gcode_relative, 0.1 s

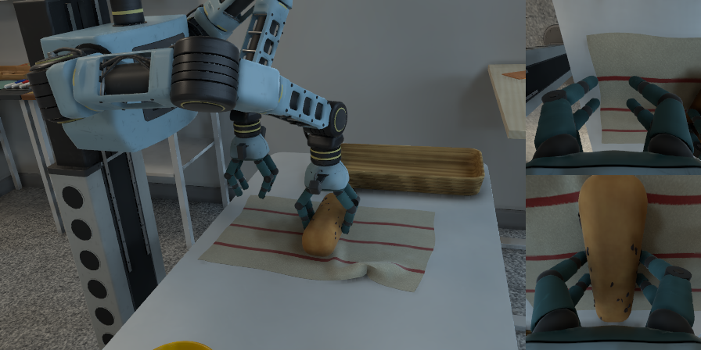R 449 -4 37, 0 0 -100, -100 1 0, 63, tips 19 -40 131, 19 39 132, -19 39 132, -19 -39 132. L 254 75 57, 0 0 -100, 100 -1 0, 40, tips 19 28 131, 19 -28 131, -19 -28 131, -19 28 131. Base. Camera 670 -853 530, -35 85 -40, 93 35 -9

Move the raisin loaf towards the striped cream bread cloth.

T1 G91 G1 X-0.4 Y-0.2 Z-0.4 A0.0 B0.0 C0.0 S59.3
T1 M100 (thumb) 0.0 -1.6 0.0
T1 M100 (index) 0.0 3.9 0.3
T1 M100 (middle) 0.0 3.3 0.3
T1 M100 (ring) 0.0 -4.2 0.2
T2 G91 G1 X0.0 Y0.0 Z0.0 A0.0 B0.0 C0.0 S40.4
